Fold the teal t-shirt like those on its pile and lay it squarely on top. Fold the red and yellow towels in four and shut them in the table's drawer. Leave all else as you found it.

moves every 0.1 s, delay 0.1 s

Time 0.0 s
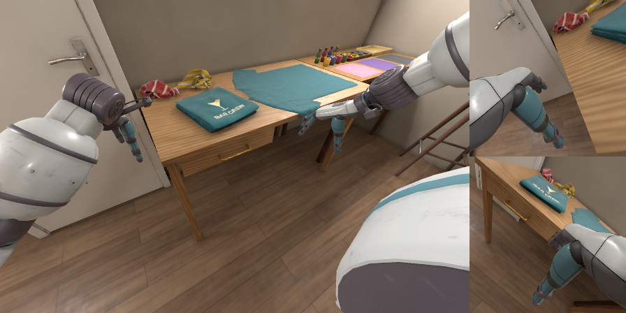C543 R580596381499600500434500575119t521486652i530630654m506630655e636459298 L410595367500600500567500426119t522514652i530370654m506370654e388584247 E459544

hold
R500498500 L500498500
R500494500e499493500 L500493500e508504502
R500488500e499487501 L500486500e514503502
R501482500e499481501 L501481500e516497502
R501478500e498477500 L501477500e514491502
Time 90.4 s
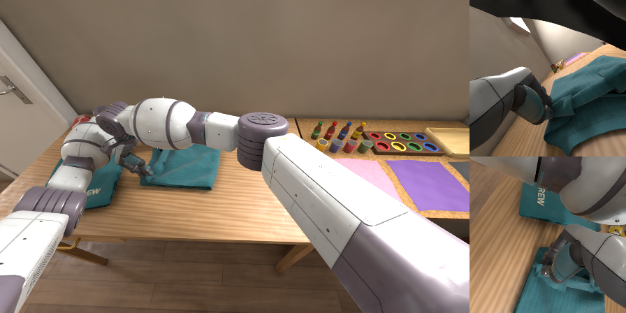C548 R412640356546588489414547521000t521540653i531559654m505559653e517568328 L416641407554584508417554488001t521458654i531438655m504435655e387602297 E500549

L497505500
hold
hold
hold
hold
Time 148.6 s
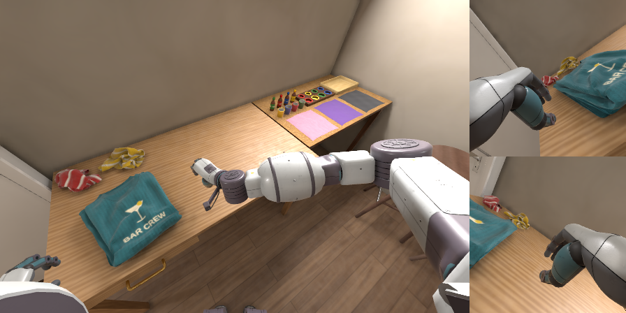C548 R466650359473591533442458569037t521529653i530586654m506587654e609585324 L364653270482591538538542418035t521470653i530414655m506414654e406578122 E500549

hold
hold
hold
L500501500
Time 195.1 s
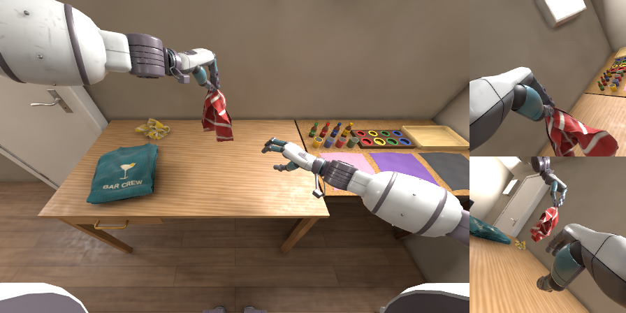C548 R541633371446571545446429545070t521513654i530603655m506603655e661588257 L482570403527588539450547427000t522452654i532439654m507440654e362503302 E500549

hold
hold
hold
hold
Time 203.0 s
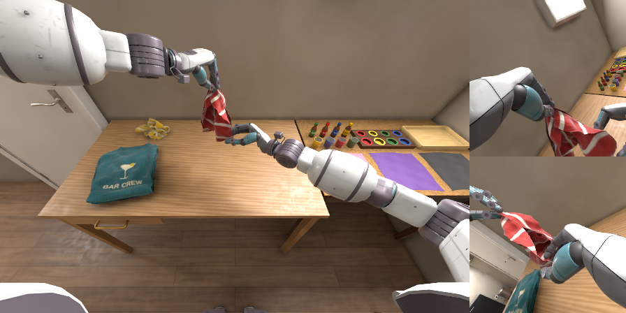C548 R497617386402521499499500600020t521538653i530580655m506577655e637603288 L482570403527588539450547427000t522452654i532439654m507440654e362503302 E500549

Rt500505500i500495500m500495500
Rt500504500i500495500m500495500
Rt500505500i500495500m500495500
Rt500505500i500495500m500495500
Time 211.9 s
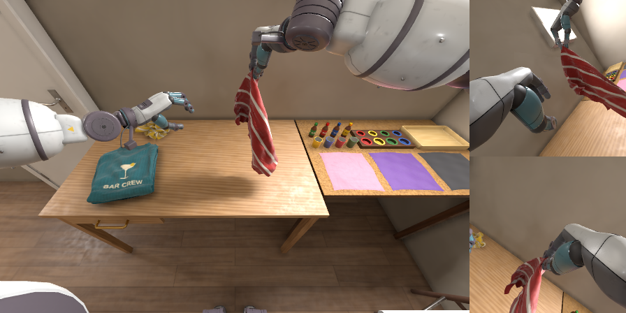C548 R519554394486593533482465592000t522553654i532566656m506559654e639533313 L454592385547573550450568447050t521478653i530407655m506407654e338531272 E500549

R501489502503500496500 L484508489502500499500e495497486
R501493501502500497500 L491503494e498494493
L498502497500500500500
hold
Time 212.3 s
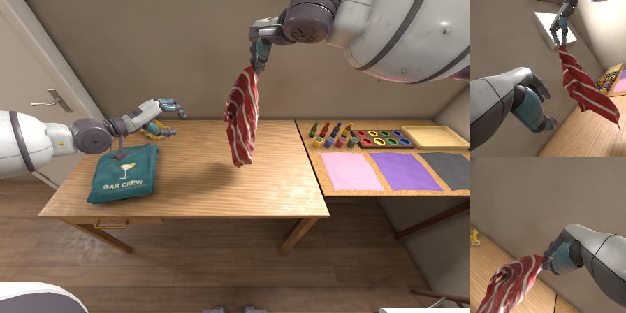C548 R520550394492593537480462590000t522553654i532566656m506560654e638530314 L447595381549571551451571449050t521478653i530407655m506407654e336531265 E500549

hold
R500500500t503532486
L500499500
hold
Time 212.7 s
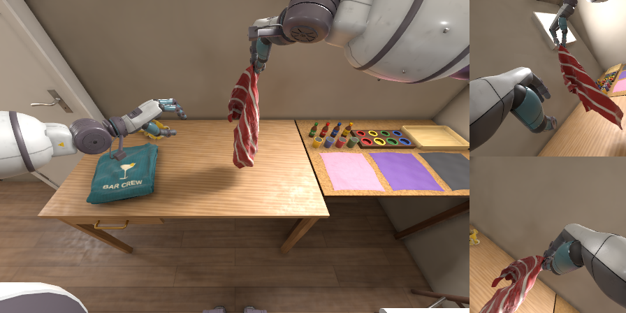C548 R520550394493593537480462591000t522553654i532566656m506560654e638529314 L447596380549571551451571449050t521478653i530407655m506407654e336531265 E500549

hold
hold
hold
hold
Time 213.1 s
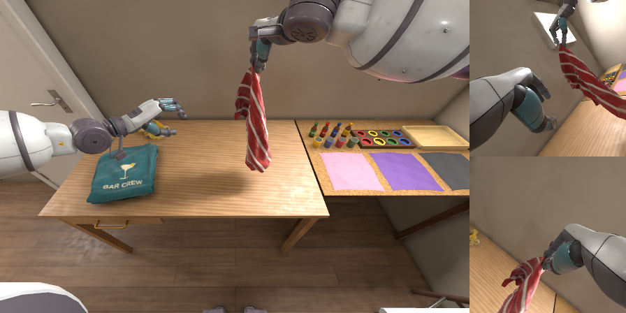C548 R520550394493593537480462591000t522553654i532566656m506560654e637529314 L447595380549571551451571449050t521478653i530407655m506407654e336531265 E500549

hold
hold
hold
hold
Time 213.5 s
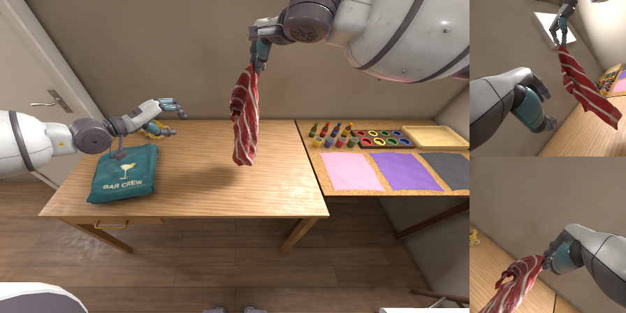C548 R520550394493593537480462591000t522553654i532566656m506560654e638529314 L447595380549571551451571449050t521478653i530407655m506407654e336531265 E500549

hold
hold
hold
hold
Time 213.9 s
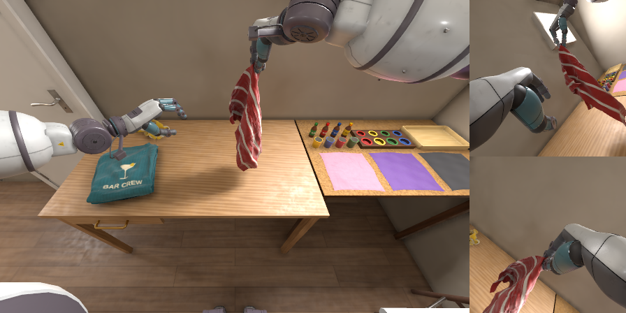C548 R520550394493593537480462591000t522553654i532566656m506560654e638529314 L447595380549571551451571449050t521478653i530407655m506407654e336531265 E500549

hold
hold
hold
hold
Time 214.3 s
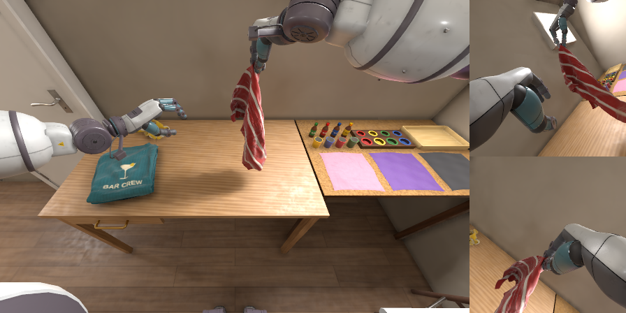C548 R520550394493593537480462591000t522553654i532566656m506560654e638529314 L447595380549571551451571449050t521478653i530407655m506407654e336531265 E500549

hold
hold
hold
hold
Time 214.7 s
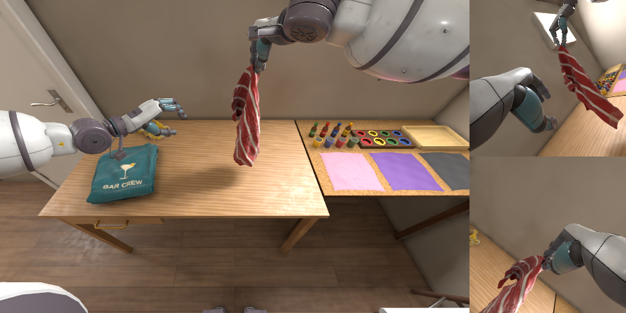C548 R520550394493593537480462591000t522553654i532566656m506560654e638529314 L447595380549571551451571449050t521478653i530407655m506407654e336531265 E500549

hold
hold
hold
hold
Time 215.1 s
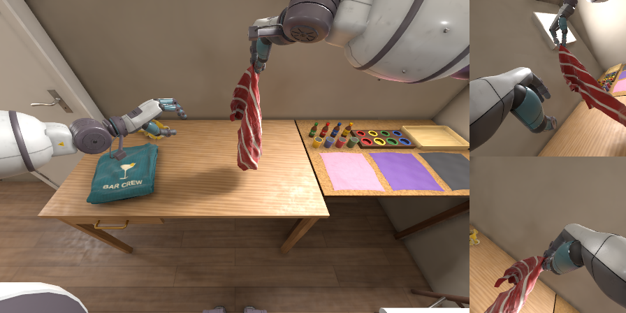C548 R520550394493593537480462591000t522553654i532566656m506560654e638529314 L447595380549571551451571449050t521478653i530407655m506407654e336531265 E500549

hold
hold
hold
hold
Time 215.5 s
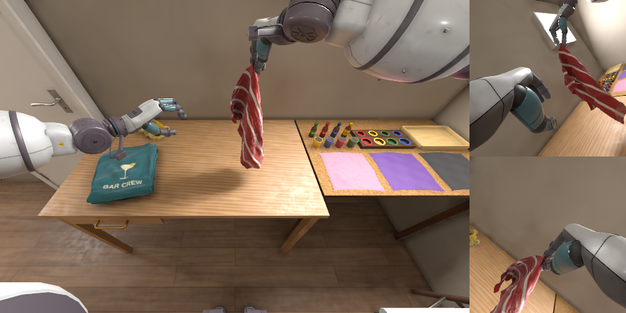C548 R520550394493593537480462591000t522553654i532566656m506560654e638529314 L447595380549571551451571449050t521478653i530407655m506407654e336531265 E500549

hold
hold
hold
hold
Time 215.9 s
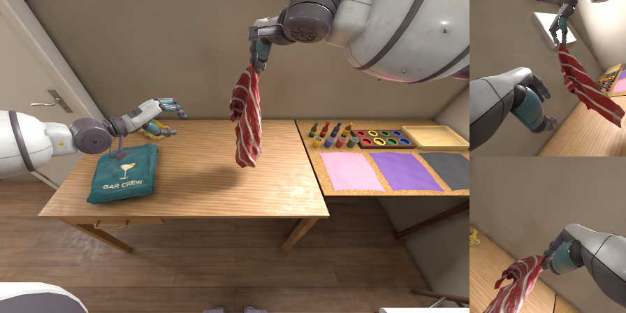C548 R520550394493593537480462591000t522553654i532566656m506560654e638529314 L447595380549571551451571449050t521478653i530407655m506407654e336531265 E500549

hold
hold
hold
hold
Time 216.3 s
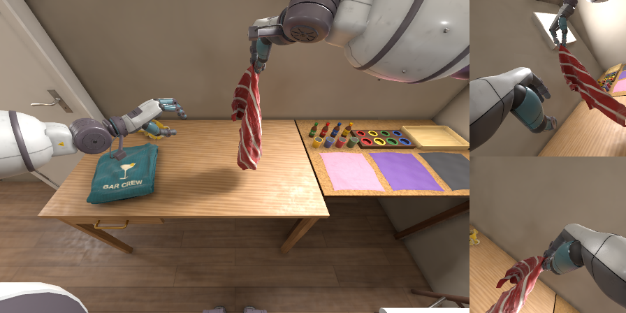C548 R520550394493593537480462591000t522553654i532566656m506560654e638529314 L447595380549571551451571449050t521478653i530407655m506407654e336531265 E500549

hold
hold
hold
hold
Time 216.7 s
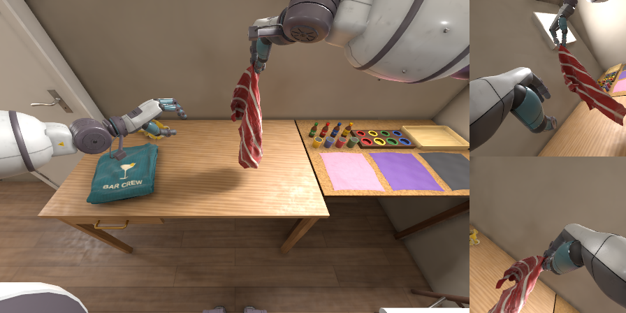C548 R520550394493593537480462591000t522553654i532566656m506560654e638529314 L447595380549571551451571449050t521478653i530407655m506407654e336531265 E500549

hold
hold
hold
hold
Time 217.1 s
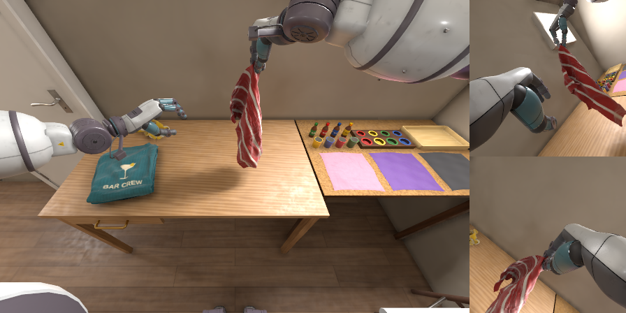C548 R520550394493593537480462591000t522553654i532566656m506560654e638529314 L447595380549571551451571449050t521478653i530407655m506407654e336531265 E500549

hold
hold
hold
hold
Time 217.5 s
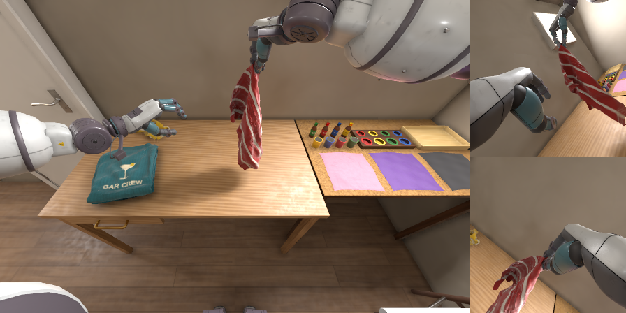C548 R520550394493593537480462591000t522553654i532566656m506560654e638529314 L447595380549571551451571449050t521478653i530407655m506407654e336531265 E500549

hold
hold
hold
hold
